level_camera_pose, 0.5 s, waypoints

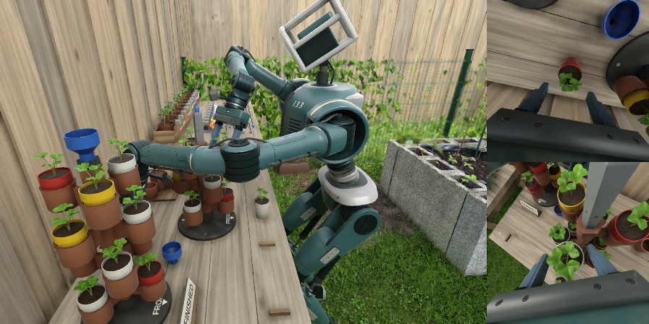R -76 320 833, -34 87 -37, -74 0 67, 72. L -344 482 694, -26 97 -1, 4 0 -100, 72. Base. Camera 611, -1 41 91, 100 2 0
R481580458466587463426500567072 L414620423474597499504500400072 B500500500

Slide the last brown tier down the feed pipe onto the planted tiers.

R484566468465584459424500565064
